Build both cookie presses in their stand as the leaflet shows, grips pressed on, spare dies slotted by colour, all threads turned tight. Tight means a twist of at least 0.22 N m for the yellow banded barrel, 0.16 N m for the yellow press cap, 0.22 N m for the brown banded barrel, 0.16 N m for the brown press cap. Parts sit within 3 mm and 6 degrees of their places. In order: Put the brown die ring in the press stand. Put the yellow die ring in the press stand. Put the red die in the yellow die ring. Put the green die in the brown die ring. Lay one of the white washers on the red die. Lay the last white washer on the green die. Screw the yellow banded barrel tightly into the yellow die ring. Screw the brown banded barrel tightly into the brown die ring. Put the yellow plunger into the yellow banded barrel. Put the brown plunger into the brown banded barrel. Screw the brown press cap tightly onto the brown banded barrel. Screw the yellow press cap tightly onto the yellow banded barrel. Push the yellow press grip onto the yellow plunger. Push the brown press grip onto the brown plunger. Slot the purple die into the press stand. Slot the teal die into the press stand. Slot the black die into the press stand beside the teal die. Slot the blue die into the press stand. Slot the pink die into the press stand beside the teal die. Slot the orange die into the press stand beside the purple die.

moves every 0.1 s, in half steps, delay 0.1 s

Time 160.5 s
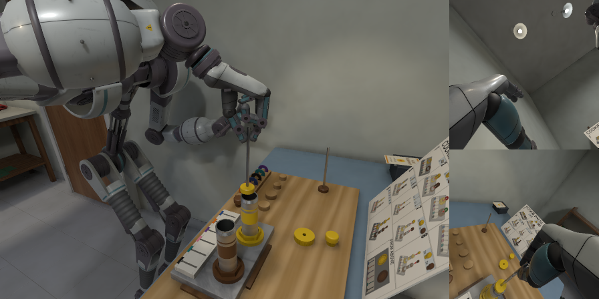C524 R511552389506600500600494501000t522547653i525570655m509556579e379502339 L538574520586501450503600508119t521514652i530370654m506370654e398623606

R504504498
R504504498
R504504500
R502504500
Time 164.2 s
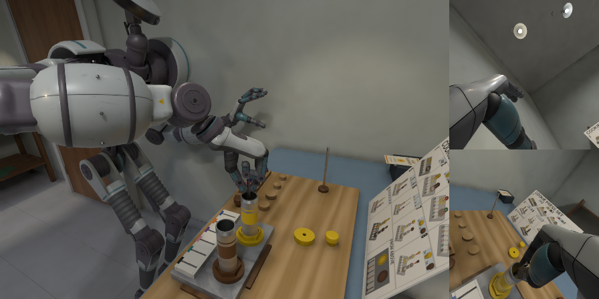C524 R510586388506600500600494502000t522547653i525570655m509556579e380514337 L538574520586501450503600508119t521514652i530370654m506370654e398623606

hold
R500502500t501505499i500495499
R500500500t501500500i500499500
Rt500499500i500501500
hold
Rt500499500i500501500
Ri500501500
Rt500495500i499505500m500500501
Rt500492500i499508499m500501504
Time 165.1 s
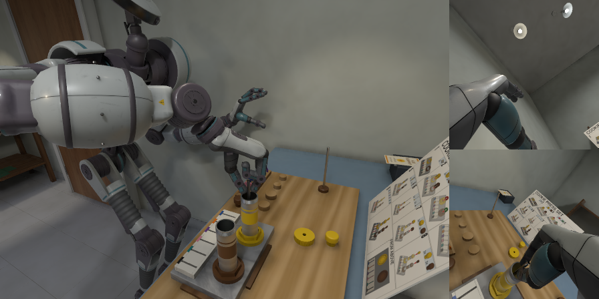C524 R511586388506600500600494502000t522545653i525572655m509556579e380514337 L538574520586501450503600508119t521514652i530370654m506370654e398623606

Rm500499508
Ri499504500m500499505
R500498500m500499508
R500480500t500498500
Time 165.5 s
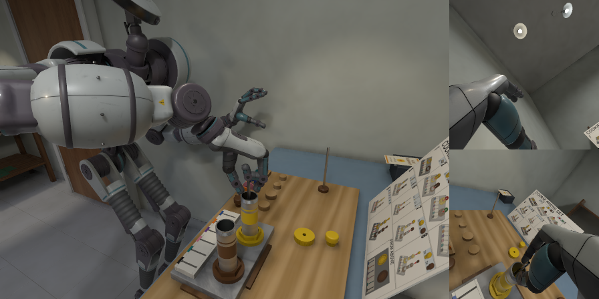C524 R511586388506600500600494502010t522537653i524580654m509555586e380514337 L538574520586501450503600508119t521514652i530370654m506370654e398623606

R502456500500498500500m500499505
R512432508500496500500m500500502
R523420521500492500500m500500502e526462505
R546434542500490500500e560456506
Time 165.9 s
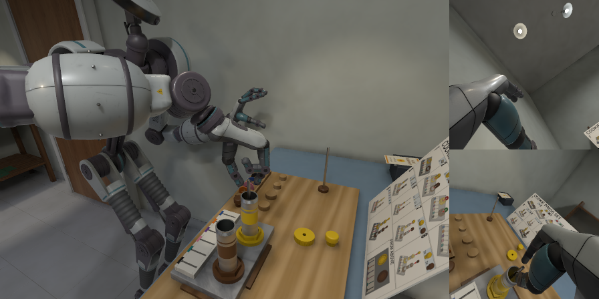C524 R511578389506600500600494503011t522536653i523580655m509554592e380512337 L538574520586501450504600508119t521514652i530370654m506370654e398623606

R570464559500490500500e592464508
R583492569500490502500i500501500e614474511
R587504572500488500500e614480515
R585508572500490500500e613482521
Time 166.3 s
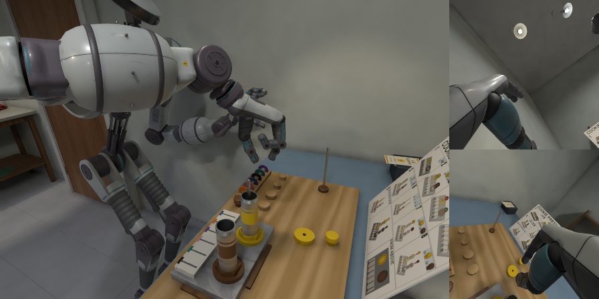C524 R524569399505600500599495510011t522536653i523580655m509554593e397504339 L538574520587501450503600508119t521514652i530370654m506370654e397623606

R581510571500490498500e611488527
R583506571500490498500e605492528
R583508571502490498500e605496534
R585508572502490498500e603498538
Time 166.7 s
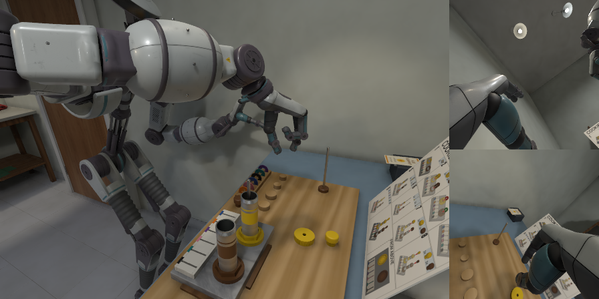C524 R541571414505600501598495518012t522536653i523581655m509555593e420501344 L538574520587501450503600508119t521514652i530370654m506370654e397623606

R585508572500488498500e600502542
R583510571500488498500e600504548
R583510571500490498500e594504550
R583506571500490498500e588506552
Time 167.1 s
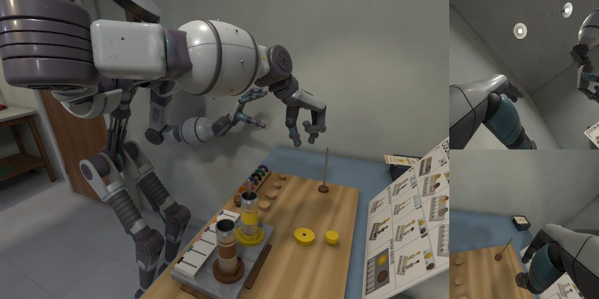C524 R558572429505600501597495526012t522536653i523581655m509555593e441501353 L538574520587501450503600508119t521514652i530370654m506370654e397623606

R583508571500490498500e588514556
R581514569500490498500e586516560
R576518563500490498500e576518555
R552528544e552522540
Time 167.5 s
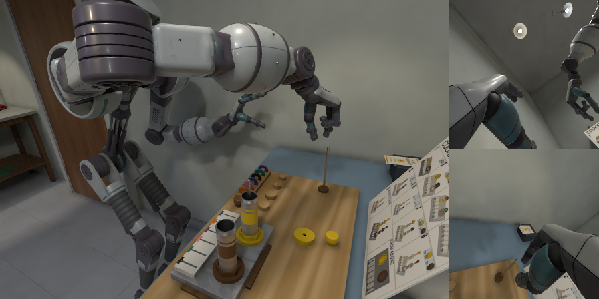C524 R575574444505600502594495532012t522536653i523581655m509555593e459503364 L538574520587501450503600508119t521514652i530370654m506370654e398623606

R525538521500496498500e527524519
R506528502
R498512496
hold
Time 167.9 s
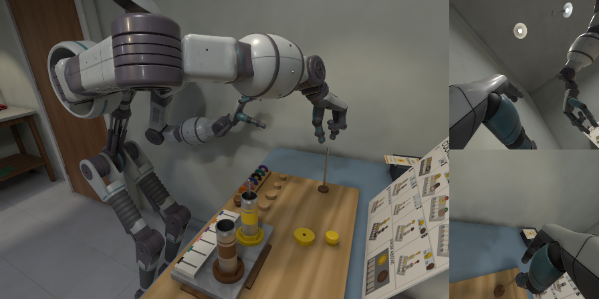C524 R583580450505600502593495536012t522536653i523581655m509555593e467507370 L538574520586501450503600508119t521514652i530370654m506370654e398623606

R500502500
hold
hold
R504512492
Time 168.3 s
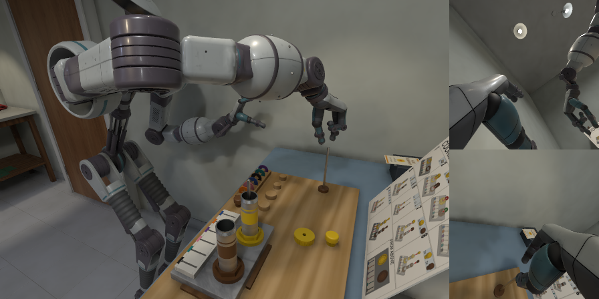C524 R583581450505600502593494536012t522536653i523581655m509555593e467507370 L538574520586501450503600508119t521514652i530370654m506370654e398623606

R509528484
R507542486
R504544494
R500542500e506520502
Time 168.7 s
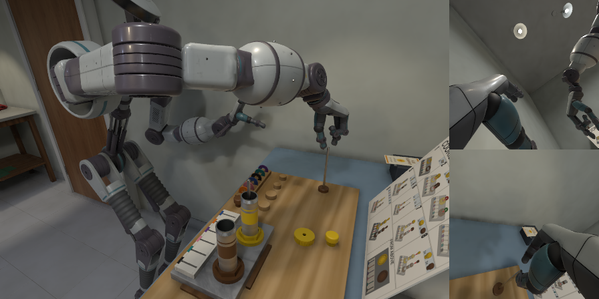C524 R584585447505600502593494536012t522536653i523581655m509555593e467510370 L538574520586501450503600508119t521514652i530370654m506370654e398623606

R500536500t500501500i500498500e504512502
R500522500t500504500i501495500
R498514500
R500504500t500504500i501495500
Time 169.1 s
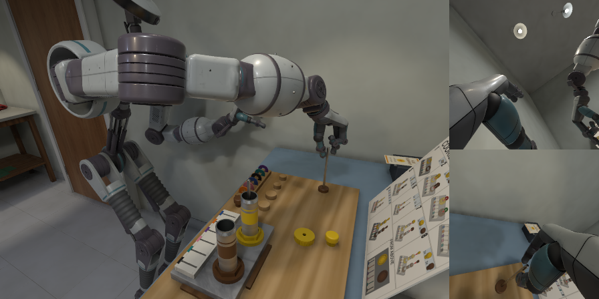C524 R584593447505600502593494536010t522537653i523579655m509555593e468514370 L538574520586501450503600508119t521514652i530370654m506370654e398623606

Rt499503500i500495500
Rt500503500i500495500
Rt500503500i500495500
Rt500504500i501495500
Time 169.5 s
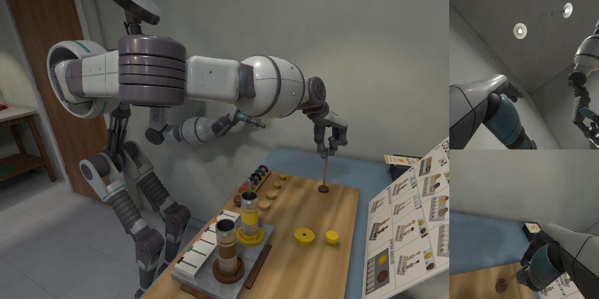C524 R584593447505600502593494536002t521541653i524572655m509555593e468514370 L538574520586501450503600508119t521514652i530370654m506370654e398623606

Ri501495500
Rt500501500i501495500
Rt500503499i500496498m500500499
R500496500t501507498i501493497m500500496
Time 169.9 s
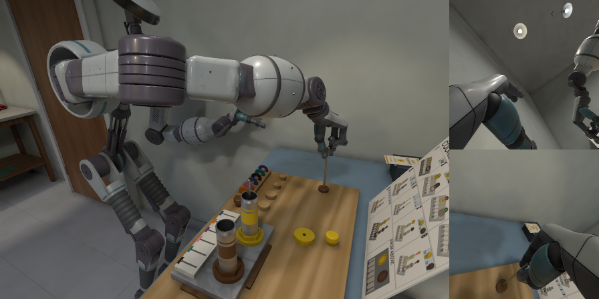C524 R584593447505600502593494536000t521543653i525568656m509555593e468514370 L538574520586501450503600508119t521514652i530370654m506370654e398623606

R496476496t501511497i501491496
R488450490m500500496
R469432469i502490497m500500496e459460470
R448428450t502510497m500500496e440458456
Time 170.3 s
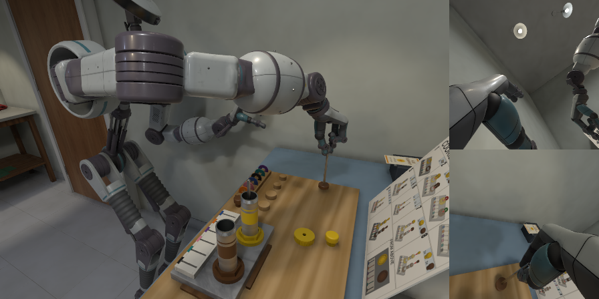C524 R583589446505600502593494536000t521544653i525567655m509555589e467512369 L538574520586501450503600508119t521514652i530370654m506370654e398623606

R433432433m500500496e420464443
R425444427m500500496e412474442
R425448423e404476442
R421460423m500500496e404488446
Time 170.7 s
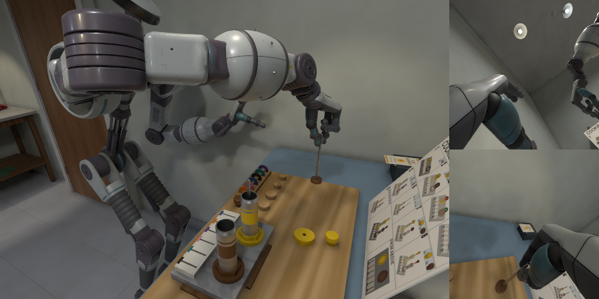C524 R571575434506600502593493536000t521545653i525567655m509555584e452504358 L538573520586501449504600508119t521514652i530370654m506370654e398623606

R421460423e400486450
R421462423
R421462423m500501498
R419462421e397500464
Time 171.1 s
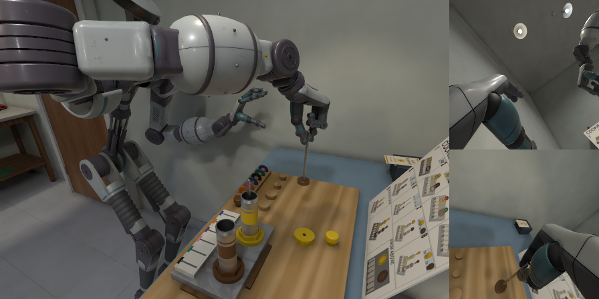C524 R555567419506600502593493536000t521545653i525567655m509555580e432502348 L538574520586501449503600508119t521514652i530370654m506370654e398623606

R419460421e397498470
R421462423e399504474
R421460423e399508478
R421462421e397510482
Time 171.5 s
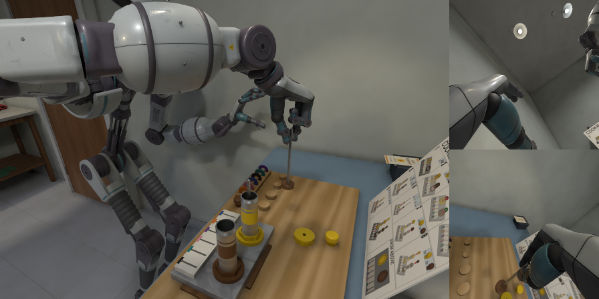C524 R538559403506600502593493536000t521545653i525567655m509556578e410502341 L538574520586501449504600508119t521514652i530370654m506370654e398623606

R421462421e402508488
R421462421e406512492
R421460423e408512496
R419466421e406520498
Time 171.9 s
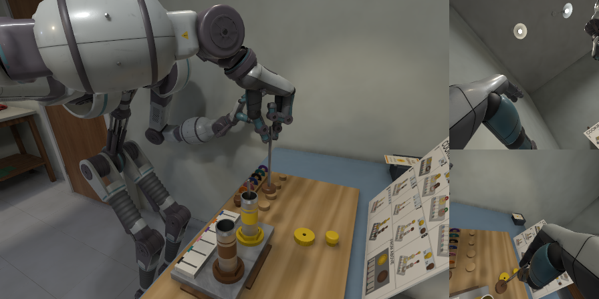C524 R522551387506600502593493536000t521545653i525567655m509556578e389504338 L538574520586501449504600508119t521514652i530370654m506370654e398623606

R419468421e410520502
R419476419t503510497e414520507
R425496425
R435514435
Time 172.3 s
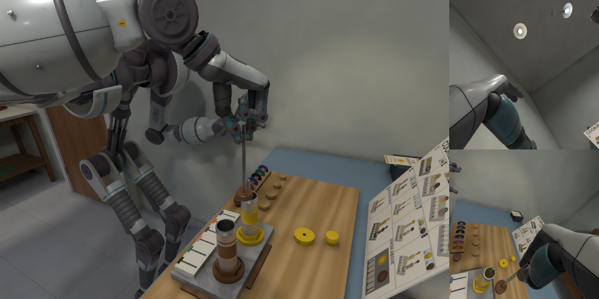C524 R506545372506600502593493536000t521545653i525567655m509556578e370508338 L538574520586501449503600508119t521514652i530370654m506370654e398623606

R460532458
R483544481
R498532498
R502512500500500502500
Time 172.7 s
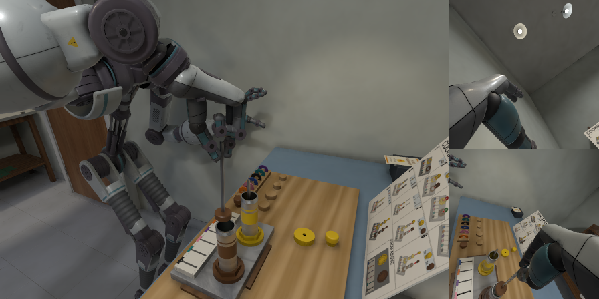C524 R496550362506600502593494536000t522545653i525568655m509556578e360514339 L538573520586501450504600508119t521514652i530370654m506370654e398624606

hold
hold
R500502500
R500504498
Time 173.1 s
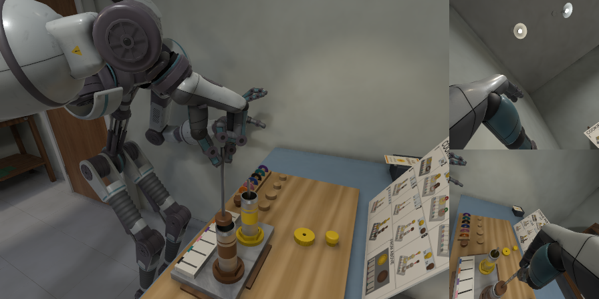C524 R497552362505600502593494536000t522545653i525568655m509556578e360515339 L538574520586501450503600508119t521514652i530370654m506370654e398624606

R502506498
R500504498
R500504498
R500504498
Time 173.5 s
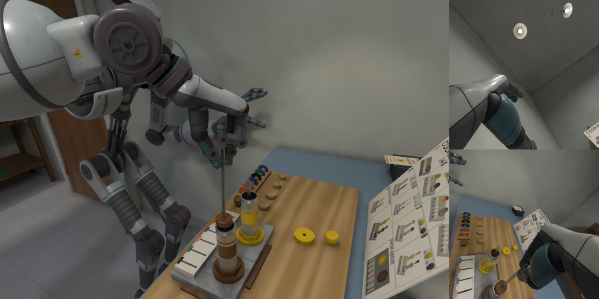C524 R497553362505600502593494536000t522545653i525568655m509556578e360515339 L538574520586501450503600508119t521514652i530370654m506370654e398624606

hold
hold
Rt504509497
R500500500
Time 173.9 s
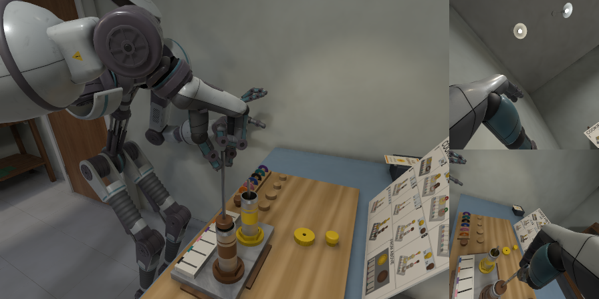C524 R497553362505600502593494536000t522545653i525568655m509556578e360515339 L538574520586501450503600508119t521514652i530370654m506370654e398624606

hold
hold
hold
R502500500
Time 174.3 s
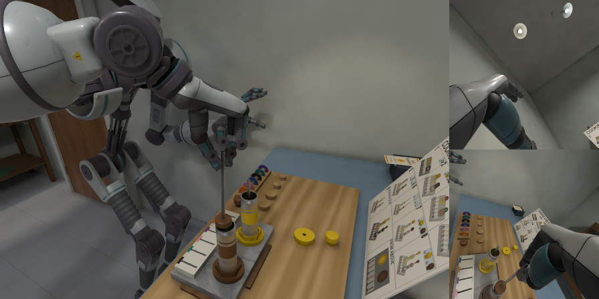C524 R497553362505600502593494536000t523545653i525567655m509556578e360515339 L538574520586501450503600508119t521514652i530370654m506370654e398624606

hold
hold
R502498500
hold
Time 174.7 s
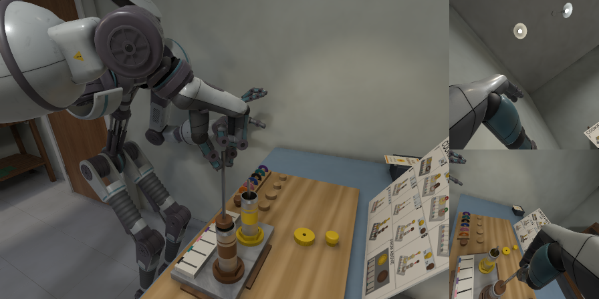C524 R497554362505600502593494536000t523545653i525567655m509556578e360515339 L538574520586501450503600508119t521514652i530370654m506370654e398624606

R502500502
hold
hold
hold
